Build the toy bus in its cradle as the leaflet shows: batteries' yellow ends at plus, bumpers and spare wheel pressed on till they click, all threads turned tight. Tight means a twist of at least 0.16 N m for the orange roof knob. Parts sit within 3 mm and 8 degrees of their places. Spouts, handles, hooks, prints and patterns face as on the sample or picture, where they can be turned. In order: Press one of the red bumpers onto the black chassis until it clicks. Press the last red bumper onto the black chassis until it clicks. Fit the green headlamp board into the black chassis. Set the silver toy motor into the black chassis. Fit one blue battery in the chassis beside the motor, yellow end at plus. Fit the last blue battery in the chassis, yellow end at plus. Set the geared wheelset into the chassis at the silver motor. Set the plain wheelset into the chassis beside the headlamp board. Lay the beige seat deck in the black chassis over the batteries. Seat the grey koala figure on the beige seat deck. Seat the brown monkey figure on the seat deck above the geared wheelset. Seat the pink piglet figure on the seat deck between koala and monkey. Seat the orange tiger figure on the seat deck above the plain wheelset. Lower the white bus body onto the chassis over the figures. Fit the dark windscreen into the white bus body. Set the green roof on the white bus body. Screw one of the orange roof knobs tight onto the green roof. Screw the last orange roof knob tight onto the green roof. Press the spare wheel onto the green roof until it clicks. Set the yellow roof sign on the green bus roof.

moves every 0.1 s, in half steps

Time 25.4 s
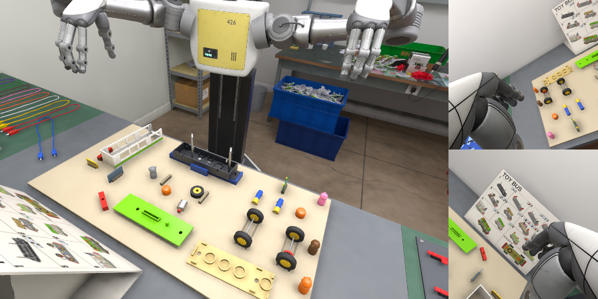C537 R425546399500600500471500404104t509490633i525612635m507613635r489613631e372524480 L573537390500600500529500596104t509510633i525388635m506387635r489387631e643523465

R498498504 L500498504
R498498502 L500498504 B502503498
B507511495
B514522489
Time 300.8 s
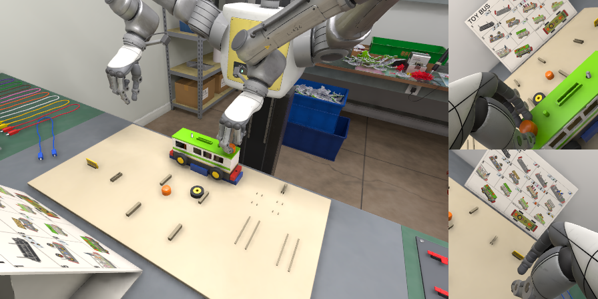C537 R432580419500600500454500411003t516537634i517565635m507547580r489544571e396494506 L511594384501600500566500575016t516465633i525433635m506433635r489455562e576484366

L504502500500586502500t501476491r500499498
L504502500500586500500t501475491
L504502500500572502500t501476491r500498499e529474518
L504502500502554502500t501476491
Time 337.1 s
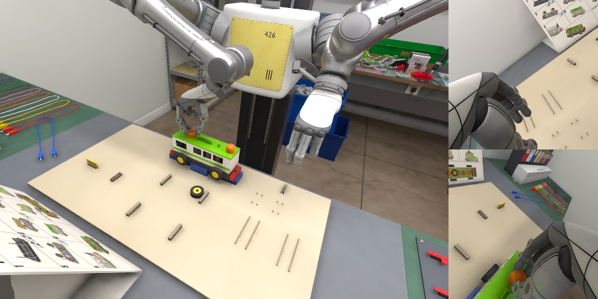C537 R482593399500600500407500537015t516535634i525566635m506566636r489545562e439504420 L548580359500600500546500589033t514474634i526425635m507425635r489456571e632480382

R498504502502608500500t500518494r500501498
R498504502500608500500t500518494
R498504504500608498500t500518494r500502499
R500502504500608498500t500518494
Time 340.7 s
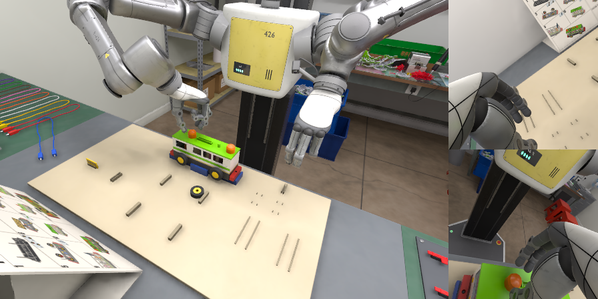C537 R482589399501600499575500567032t515527634i526575635m507575635r489543570e409516442 L547580359500600500546500589033t514474634i526425635m507425635r489456571e632480382

R502498502500390502500r500500502
R500500502500392504500e576494427
R500500502500392504500
R502498502500392504500
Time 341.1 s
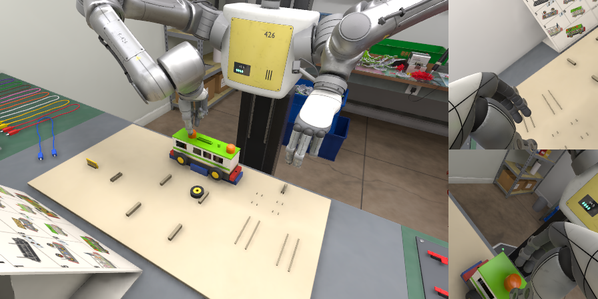C537 R482589399501600500503500600032t515526634i526575635m507575635r489543571e423515428 L547580359500600500546500589033t514474634i526425635m507425635r489456571e632481383

R502498502500392502500
R500500502498392502500e566454468
R500500502498390502500e561438480
R500498504498390502500
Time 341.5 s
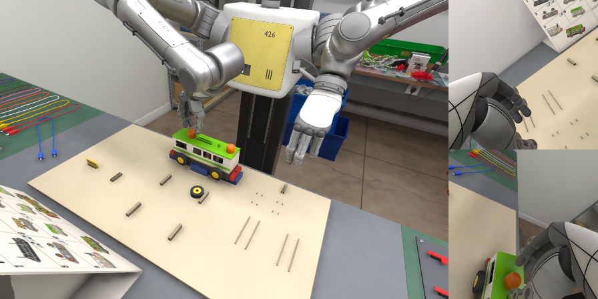C537 R482589399502600500437501577032t515526634i526575635m507575635r489543571e435507421 L547580359500600500546500589033t514474634i526425635m507425635r489456571e632480382

R500498504498392502500
R498498502498392502500e516462505
R498498502498392502500
R498498504498392502500
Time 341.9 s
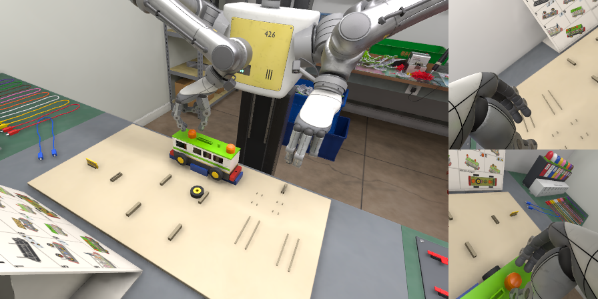C537 R482589399501600500400501507032t515526634i526575635m507575635r489543571e439499423 L547580359500600500546500589033t514474634i526425635m507425635r489456571e631480382

R500498504498392500500
R500496504500392500500
R498498504500392500500
R498498504498392498500
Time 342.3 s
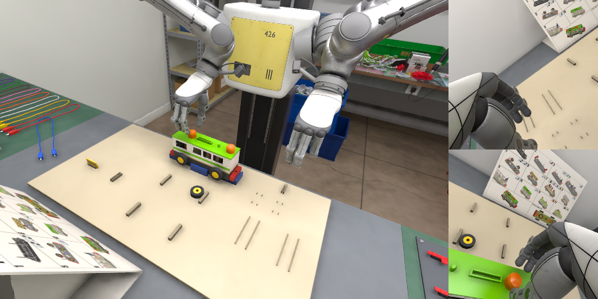C537 R482589399500600501434500424032t515526634i526575635m507575635r489543571e430494431 L548580359499600500546500589033t514474634i526425635m507425635r489456571e632480382

R498500504498394498500
R498502504500394498500
R498506504500392498500
R498510504500394498500e435502586
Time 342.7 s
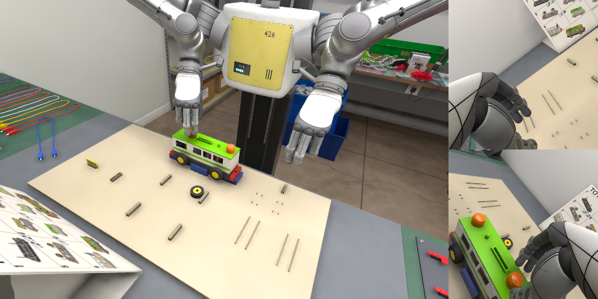C537 R482591400499600501510501400032t515526634i526575635m507575635r489543571e412494449 L547580359499600500546500589033t514474634i526425635m507425635r489456571e632480382

R498510502500414498500e464494558
R498508500500438496500e486492531
R500506500500466496500e493494514
R500502498498488496500
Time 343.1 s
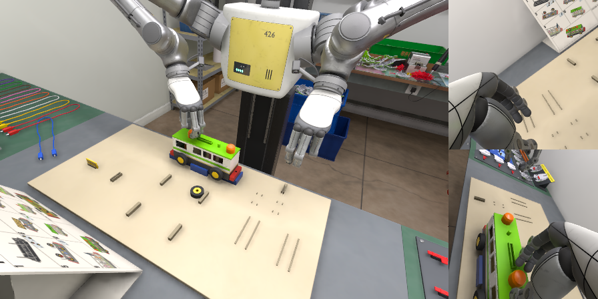C537 R482592400499600500548500412032t515526634i526575635m507575635r489543571e408493457 L547580359500600500546500589033t514474634i526425635m507425635r489456571e632480382

hold
hold
R500498504502502498500i500499500m500499500
Rt501504500i500496500m500495500
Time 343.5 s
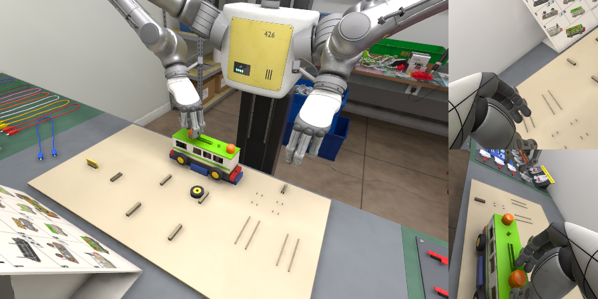C537 R482592400500600500548500412032t515526634i526574635m507574635r489543571e408493457 L547580359500600500546500589033t514474634i526425635m507425635r489456571e632480382

Ri500495500m500495500
Ri500495500m500495500
Rt500503500i500495500m500494500
R498500502500504500500t500503500i500495500m500495500
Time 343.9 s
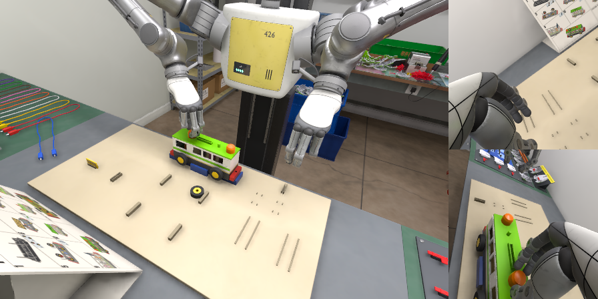C537 R482592400500600500547500412021t515531634i526568635m507568636r489543571e408493457 L547580359500600500546500589033t514474634i526425635m507425635r489456571e632480382

R500500504500520500500t500503500i500495500m500499499
R500500504500542500500t501503500i499500500
R500502504500572502500t501504500e515522455
R500500504500596502500t500499500i499498499
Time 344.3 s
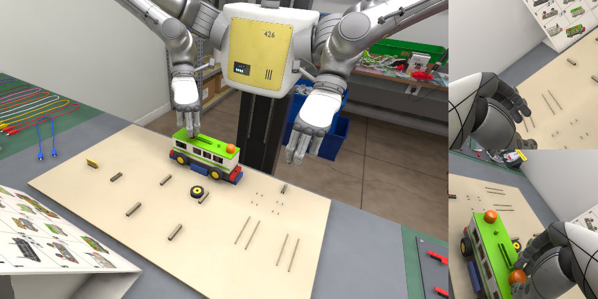C537 R482593400501600501509501400018t516534634i526568636m507569635r489543571e408496453 L547580359500600500546500589033t514474634i526425635m507425635r489456571e632480382

R502500502498608500500t500505499i499492498m499496499r500500499e560514408
R502500502498610502500t501512496i499488497m499492497r500500497
R502500502500610502500t502519494i498488497m499490497
R500500504500608502500t502519494m500492497r500500497e579522417
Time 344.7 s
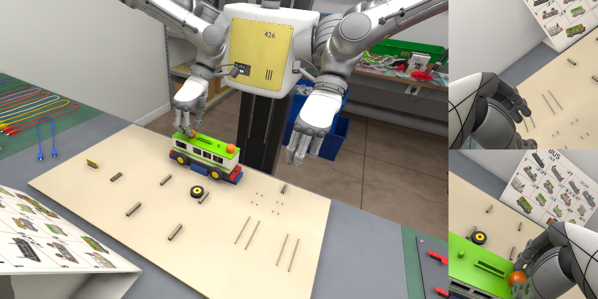C537 R482593399502600500441501419015t516534634i526565636m506566634r489543569e422500434 L548580359500600500546500589033t514474634i526425635m507425635r489456571e632481382

R500500504500608502500t502519494r500500497
R502502504502608502500t501519494i498489496r500500497e563526444
R500504504502608502500t501518494r500500497e558508458
R500504504502608502500t501518494r500501497e550496471
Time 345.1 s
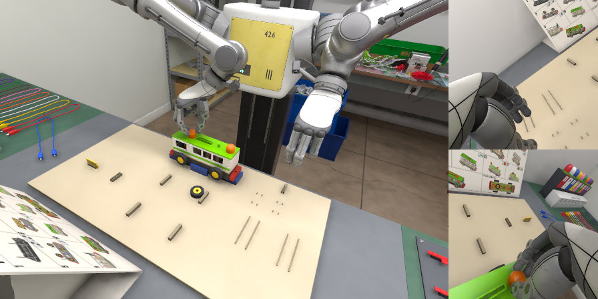C537 R482593399500600499400500497014t516535634i526565636m507566635r489544565e436503423 L547580359500600500546500589033t514474634i526425635m507425635r489456571e632480382

R500502504502608500500t501518494r500501497e535504480
R500502502500608500500t501518494r500501497
R498504502500610500500t501518494r500501498
R498504502500608498500t501518494r500501498e476534501
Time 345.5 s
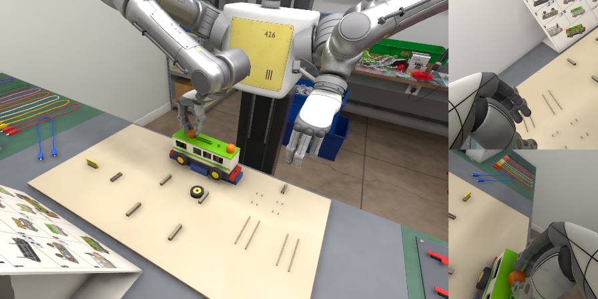C537 R482593399500600499430500571014t516535634i526565636m507566635r489545561e438506420 L547580359500600500546500589033t514474634i526425635m507425635r489456571e631480382

R500502502500608498500t501518494r500502499
R500502504500608498500t501518493
R498504504500610498500t501518494
R498504502500610498500t501518494
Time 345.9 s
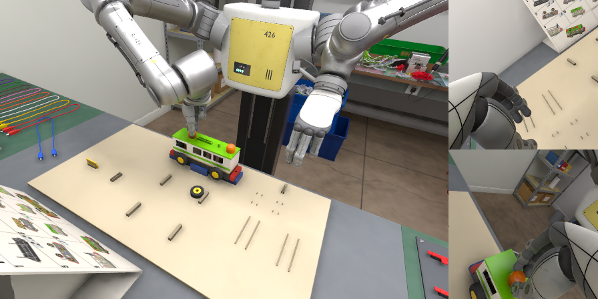C537 R482593399499600499493501600014t516535634i526565636m507566635r489547560e429512424 L547580359500600500546500589033t514474634i526425635m507425635r489456571e632480382

R498502502500608498500t501519494
R498502504500608498500t501519494
R498502504500610498500t501519494
R498502504500610498500t501519494
